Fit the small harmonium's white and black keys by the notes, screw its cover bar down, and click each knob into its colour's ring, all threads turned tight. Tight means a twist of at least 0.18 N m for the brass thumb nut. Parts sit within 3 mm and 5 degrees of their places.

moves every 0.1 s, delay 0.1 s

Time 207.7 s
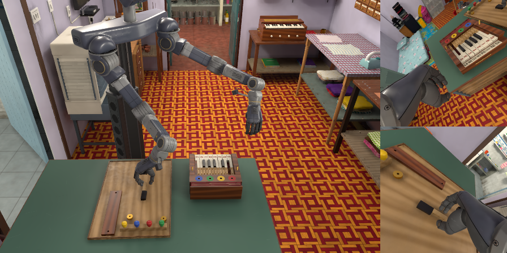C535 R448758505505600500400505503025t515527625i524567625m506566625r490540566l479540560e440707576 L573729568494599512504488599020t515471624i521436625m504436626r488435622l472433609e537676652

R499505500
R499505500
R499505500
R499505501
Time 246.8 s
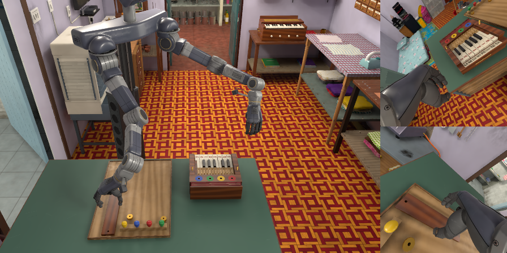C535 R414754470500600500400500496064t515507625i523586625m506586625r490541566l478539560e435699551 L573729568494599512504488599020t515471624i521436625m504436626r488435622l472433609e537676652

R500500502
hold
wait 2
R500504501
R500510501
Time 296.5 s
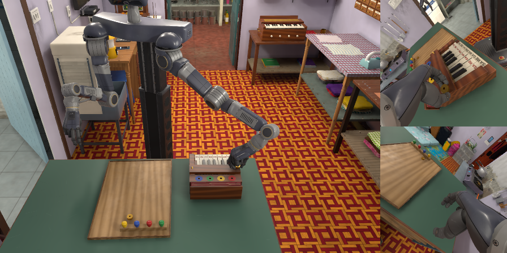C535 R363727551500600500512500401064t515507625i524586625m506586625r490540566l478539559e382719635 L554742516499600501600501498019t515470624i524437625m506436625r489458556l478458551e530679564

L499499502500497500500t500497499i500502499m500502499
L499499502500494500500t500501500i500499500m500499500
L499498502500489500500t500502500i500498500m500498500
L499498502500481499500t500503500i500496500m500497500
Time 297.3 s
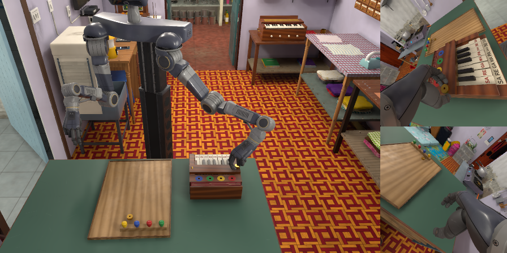C535 R363728551500600500512500401064t515507625i524586625m506586625r490540566l478539559e382719635 L554742516500600501585500552027t515474624i524432625m506431626r490458556l478459551e527693577

L499498501500450500500t500501500m501500500r500501504l501501504
L499499501500449500500r500500503
L499499501500449500500i499499500r500499504l501501503
L499499501500450499500r500499504
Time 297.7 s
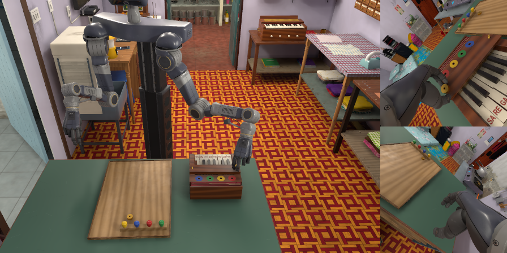C535 R363727551500600500512500401064t515507625i524586625m506586625r490540566l478539559e382719635 L554742516499600500525500597028t515475624i524432625m506431626r490460562l478460556e512709588

L498499500500451499500l501501503
L499499500500450500500r500500502l500500502
L499499500501450500500r500501501
L499499500501450500500
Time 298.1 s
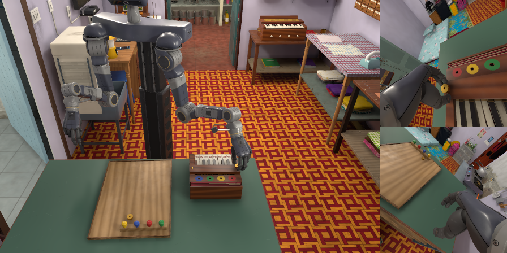C535 R363727551500600500512500401064t515507625i524586625m506586625r490540566l478539559e382719635 L554741516499600500452500588029t515475624i523431625m507431626r490459566l479461559e495717592

L499499500500450499500e494500495
L499499500500450499500
L500499500501450500500
L500499500501449500500
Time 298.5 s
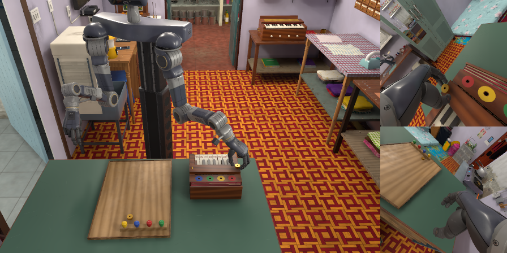C535 R363727551500600500512500401064t515507625i524586625m506586625r490540566l478539559e382719635 L553741516500600499405500531029t515475624i523431625m507431626r490460566l479461559e491717590

L501499500501449499500
L500499500501449500500
L500499500500450500500e517478458
L500498501500450500500
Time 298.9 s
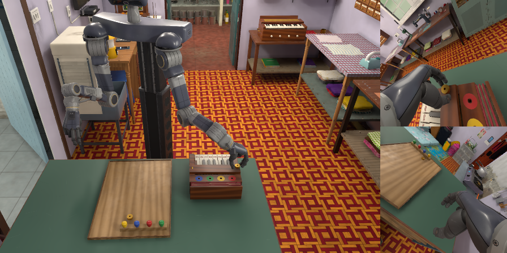C535 R363727551500600500512500401064t515507625i524586625m506586625r490540566l478539559e382719635 L554741515500600499410500456029t515475624i523431625m507431626r490460566l479461559e496712575

L500498502501450500500
L499499501501450500500
L500500501500450500500
L500501502500452500500
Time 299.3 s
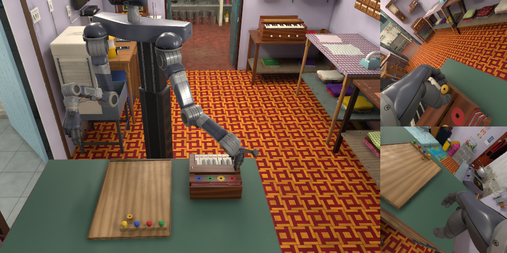C535 R363727551500600500512500401064t515507625i524586625m506586625r490540566l478539559e382719635 L554742515501600500465500406029t515475624i523431625m507431626r490460566l479461559e502699557

L500500502500455500500
L499500502500470500500
L498499502500488500500
hold
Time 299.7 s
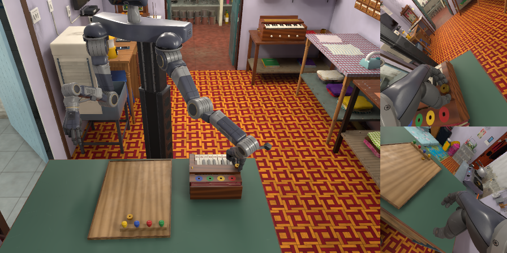C535 R363727551500600500512500401064t515507625i524586625m506586625r490540566l478539559e382719635 L554742515500600500519500402029t515475624i523431625m507431626r490460566l479461559e510682546

hold
hold
hold
hold
L500500503
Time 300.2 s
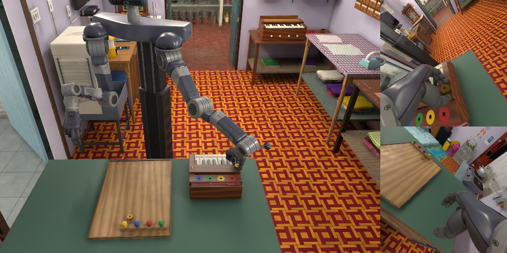C535 R363727551500600500512500401064t515507625i524586625m506586625r490540566l478539559e382719635 L554742515500600500519500402029t515475624i523431625m507431626r490460566l479461559e510681546

hold
hold
hold
L499499501500502500500t501495500i500504500m500506500
L499499501500503500500
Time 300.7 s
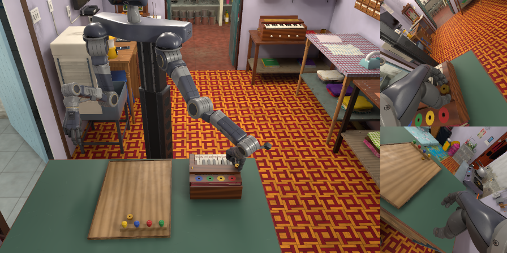C535 R363727551500600500512500401064t515507625i524586625m506586625r490540566l478539559e382719635 L554742515500600500519500402029t515475624i523431625m507432626r490460566l479461559e510682547

L499499502500503500500t500495500i500504500m500506499
L499499502500504500500t500501500i500504500m500500499
L499499502500505500500i500504500
L499499501500507500500i500504501
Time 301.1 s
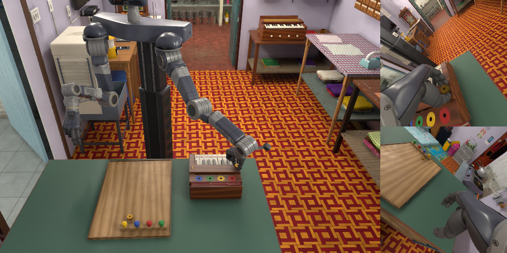C535 R363727551500600500512500401064t515507625i524586625m506586625r490540566l478539559e382719635 L554742515500600501513501401022t515473625i523436625m507435625r490460566l479461559e509683547

L499499501500514500500t500495499i500500499m500503500
L499499501499522500500t500490498i500502499m500505499r500500498l500499498
L499499501499534500500t500489497i499503498m499505498r500500497l501500497
L500499502500545500500t500491498r500500497l501499497
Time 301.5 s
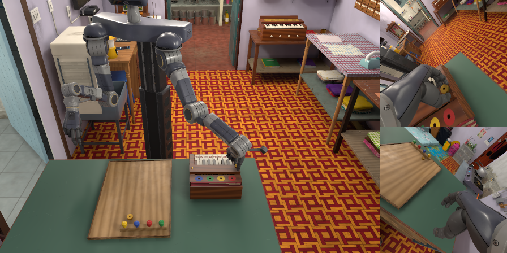C535 R363727551500600500512500401064t515507625i524586625m506586625r490540566l478539559e382719635 L554742515500600500486500401020t516471624i524436625m507436625r490460565l478461558e506690550

L499499502500550499500i499504499m500505498r500500497l501499497e486538538
L499499502499551500500t500491498r500500497
L499500502500551500500t499489498i500505499r500500497l500500498
L499500502500551500500t499488497m500505499r500500497l500500498
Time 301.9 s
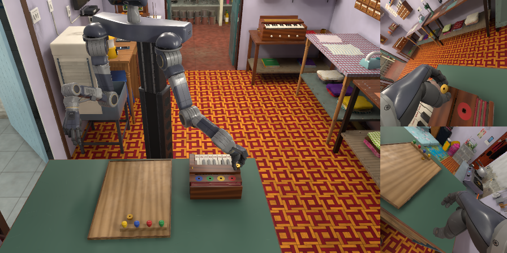C535 R363727551500600500512500401064t515507625i524586625m506586625r490540566l478539559e382719635 L554742515500600499422500437019t517471624i523437625m506437625r490460561l479460555e499706566

L499500502500551501500t498487496i499506498m500505498l500500498
L499500502500551501500m500506498r500499497l500499498
L499500502499551500500t498489497
L500500503499550500500l500499499
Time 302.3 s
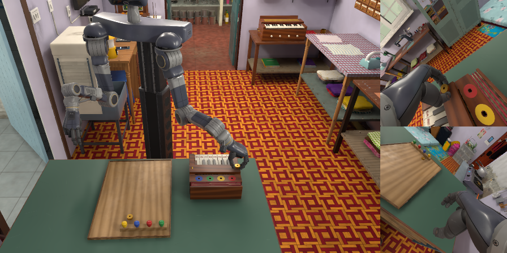C535 R363727551500600500512500401064t515507625i524586625m506586625r490540566l478539559e382719635 L554742515500600500400500510019t517470624i524436625m506436625r490459558l479459552e493715583

L500500503499550500500e495505522
L500500503499551501500t498489497r500499499l500499499
L500500503499551501500
L500500502499551501500
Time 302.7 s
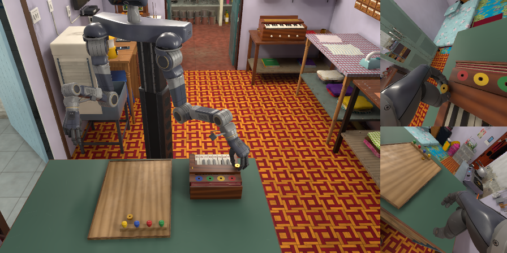C535 R363727551500600500512500401064t515507625i524586625m506586625r490540566l478539559e382719635 L554742516500600500435500576019t516469624i524436625m507435625r490459556l478458551e491718593

L500499503499551501500m499508497r499498499
L501499503499551501500
L501499502499551501500
L501499502499552501500e546475489
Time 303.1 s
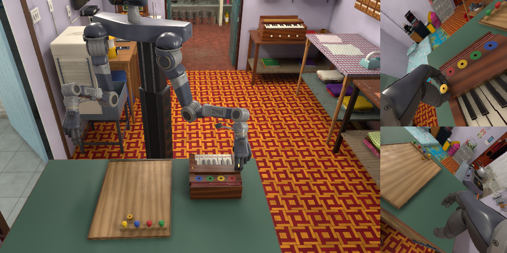C535 R363727551500600500512500401064t515507625i524586625m506586625r490540566l478539559e382719635 L554742516500600500507500600018t515470624i523437625m506436625r490457556l478458551e502714591

L501499502500552501500
L501499502500551501500t498490497i500504499
L501499501499551501500t498489497i500505499
L501499501499550501500
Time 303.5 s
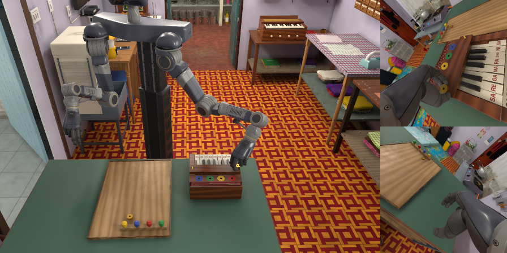C535 R363727551500600500512500401064t515507625i524586625m506586625r490540566l478539559e382719635 L554742516500600501575500566018t515470624i524437625m505436625r490457556l478458551e520702584

L500498501499549500500i499505499
L500498501499546500500t498492498i499503499m501506498
L500498501500530500500
L500498502500512500500t499491498i499504499
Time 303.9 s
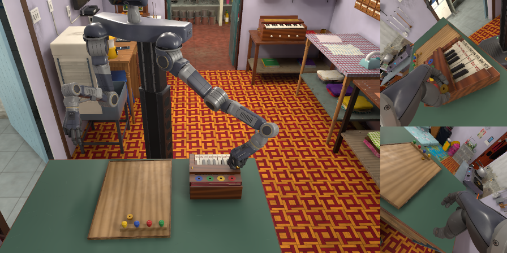C535 R363727551500600500512500401064t515507625i524586625m506586625r490540566l478539559e382719635 L554742516499600501600501502019t515470624i524437625m506436625r490457556l478458551e530683567

Lt498492498i499504499
Li499503499
Lt499494498m500505498
L499498501500498500500t500497499i500501500m500502499
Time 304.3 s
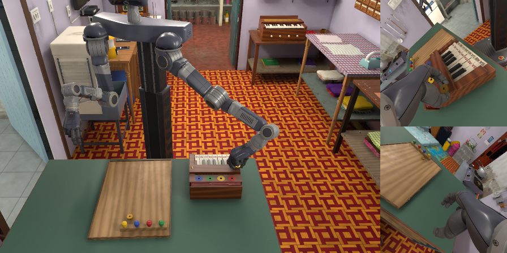C535 R363727551500600500512500401064t515507625i524586625m506586625r490540566l478539559e382719635 L554742516499600501600501497019t514470624i524437625m506435625r490457556l478458551e530679564

L499498501500497500500t501501500i500499500m500499500
L499498501500494499500t500502500i500498500m500498500
L499498502500491499500t500503500i500497500m500497500
L499498502499483500500t500504500i500497500m500497500
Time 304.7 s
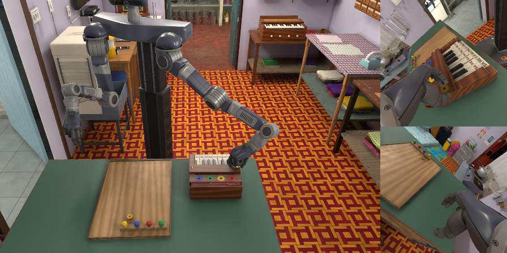C535 R363727551500600500512500401064t515507625i524586625m506586625r490540566l478539559e382719635 L554742516500600501600500504023t515472624i524435625m506433626r490457556l478458551e530681565

L499498502499473500500
L499499502500463500500i500498500r500502504l500502503
L499499502500455500500l500501503e480537534
L499499502500451500500r500502507l501502506
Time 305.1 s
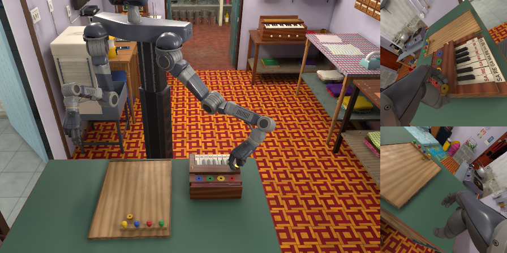C535 R363727551500600500512500401064t515507625i524586625m506586625r490540566l478539559e382719635 L554742516500600501588500548029t515475624i524432625m506431626r490458558l478459552e527692576

L498498501500450500500r500500504l501500503
L498499501500449500500r500500504l500500503
L498499500500449500500l500500502
L499499500500450500500r500500502e457524507
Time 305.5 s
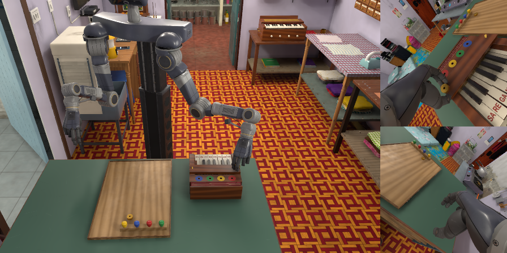C535 R363727551500600500512500401064t515507625i524586625m506586625r490540566l478539559e382719635 L554742516500600500529500596030t515476624i524431625m506431626r490459563l478460557e513708588

L499499500500450500500r500500502
L499499501501450500500l501500501
L499499501501450500500r500501501
L499499500500450499500l500501501
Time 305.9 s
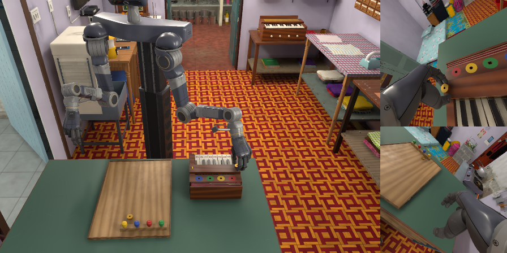C535 R363727551500600500512500401064t515507625i524586625m506586625r490540566l478539559e382719635 L554742516499600500455499589030t515476624i524431625m506431626r490459566l479460559e495716592

L499499500500450499500l500501501
L499499500501450500500
L500499499501449500500
L500499499501449500500
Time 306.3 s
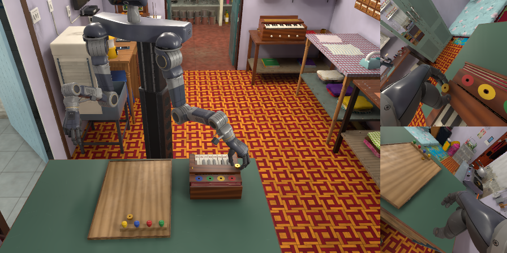C535 R363727551500600500512500401064t515507625i524586625m506586625r490540566l478539559e382719635 L554741516499600499406500534030t515476624i524431625m506431626r490460566l478461560e490717590

L500499500501450499500e517487468
L500499500501450499500
L501499501501449500500
L500498500500449500500
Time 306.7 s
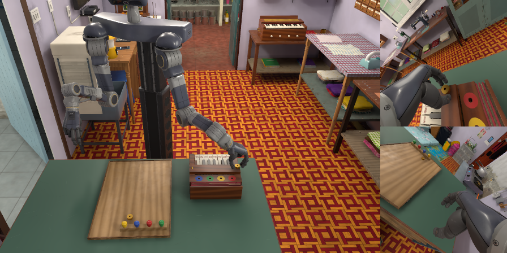C535 R363727551500600500512500401064t515507625i524586625m506586625r490540566l478539559e382719635 L554742515501600499408500460030t515476624i524431625m506431626r490460566l478461560e495712576

L499498500500450500500
L499499501500450500500
L500500502500450500500
L500500502500452500500
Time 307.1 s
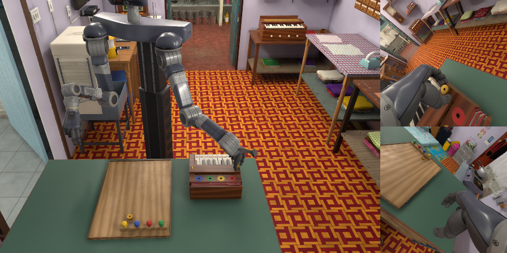C535 R363727551500600500512500401064t515507625i524586625m506586625r490540566l478539559e382719635 L554742515501600500462500407030t515476624i524431625m506431626r490460566l478461560e500700557

L500500502500453500500
L499500502500466500500
L498499502500485500500
hold
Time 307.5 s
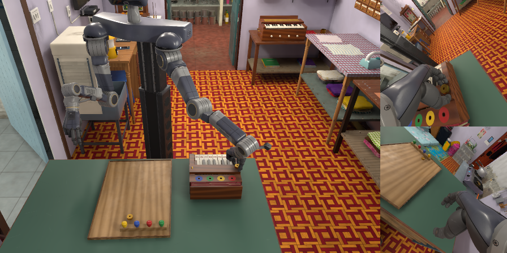C535 R363727551500600500512500401064t515507625i524586625m506586625r490540566l478539559e382719635 L555742515501600500519500402030t515476624i524431625m506431626r490460566l478461560e509682546

hold
hold
hold
L500500502500502500500t500495500i500505500m500506499
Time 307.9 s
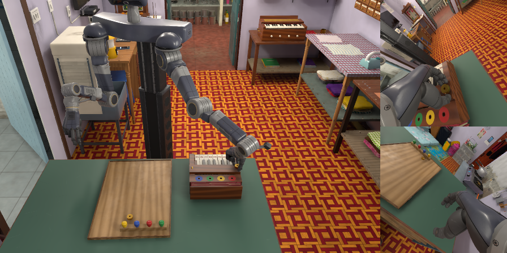C535 R363727551500600500512500401064t515507625i524586625m506586625r490540566l478539559e382719635 L554742515501600500520500402030t515476624i524431625m506431626r490460566l478461560e510682546

L500500502500503500500
L499499501500504500500i500505500m500506500
L499499502500504500500t500495500i500505500m499500500
L499499502500505500500t500501500i500506500m500499500
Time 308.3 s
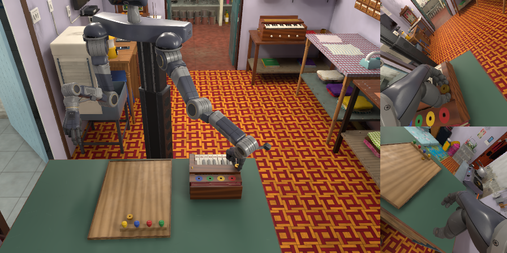C535 R363727551500600500512500401064t515507625i524586625m506586625r490540566l478539559e382719635 L554742515501600500515500401021t515472624i524436626m507435626r490460566l478461560e509683546

L499499501500507500500t500496499i499502499m500503499
L499500501500513500500t501491497i499503498m500506498r500500498l501499498
L499500501500522500500t500492498i499502499m500505499r500500497
L499499501500534500500t500492498i499504499l501500497
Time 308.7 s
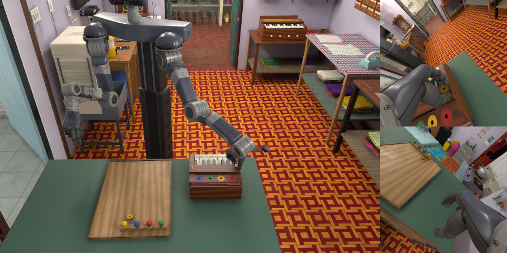C535 R363727551500600500512500401064t515507625i524586625m506586625r490540566l478539559e382719635 L555742515500600500499500400020t516471624i524437625m506436625r490460565l479461558e507687548

L499499502499545500500t499491498m500504499r500500497l501500498
L499500502499550500500t499490497i499505498m500505498r500500497l500500498e484540539
L499500502500551500500t499489497r500500497l500500498
L499500502500551500500t499488497i499505498m500505498r500500497l500500498
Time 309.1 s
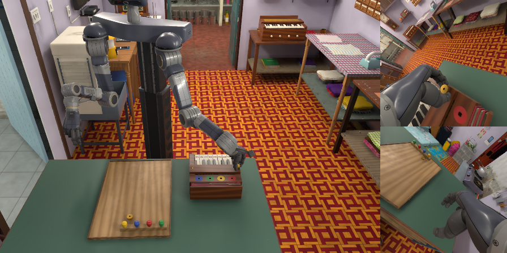C535 R363727551500600500512500401064t515507625i524586625m506586625r490540566l478539559e382719635 L554742515501600499437500423019t516471624i524438625m506437625r490460561l479460556e499702560

L499500502500551500500r500499497l500499498
L499500502500551500500i499506499r500499497l500499498
L499500502500551500500t498488497l500499498
L499500503499551501500
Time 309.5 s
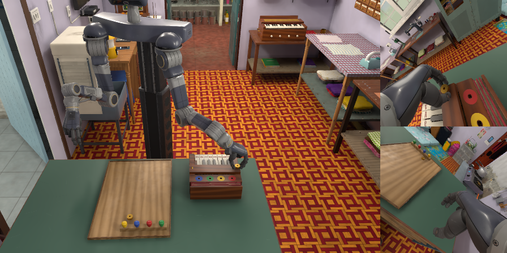C535 R363727551500600500512500401064t515507625i524586625m506586625r490540566l478539559e382719635 L554742515500600500401500490019t517470624i524437625m506436625r490459558l478459553e494714578

L500500503499551501500t497489497i499507498m500506498r500499499l500499498
L500500503499551500500e496505522
L499500502499551500500
L498500500499552501500t497490497m500504499r500499499
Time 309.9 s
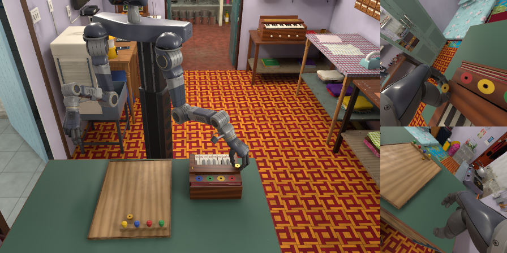C535 R364727551500600500512500401064t515507625i524586625m506586625r490540566l478539559e382719635 L554742516500600500421500561020t516470624i523432627m506438625r490458557l478458551e490718591

L497501498499553502500t501490497m500503499
L494501498499553502500r500499499
L491500498499553502500t503494498i501513496m500502499
L489500499500552503500t502496499i502513497
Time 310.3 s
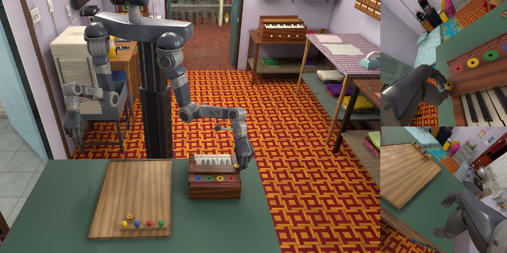C535 R364727551500600500512500401064t515507625i524586625m506586625r490540566l478539559e382719635 L557742516502600500485500599008t515461621i521432626m506442623r490457556l478458551e498716591

L491499502500534502500
Lm500501500
hold
Li500506498
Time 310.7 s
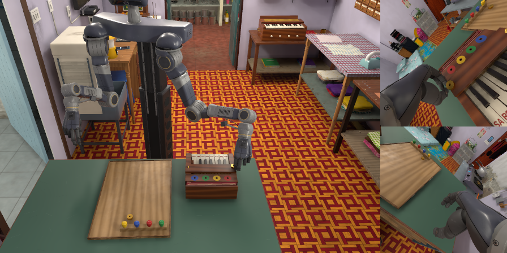C535 R363728551500600500511500401064t515507625i524586625m506586625r490540566l478539559e382719635 L554742515501600499524500597002t516458621i523439625m506443623r490457556l478458551e507711587

L499498502500500500500 B500500500
hold
Lt500498500i500508498m500502500
L499499503
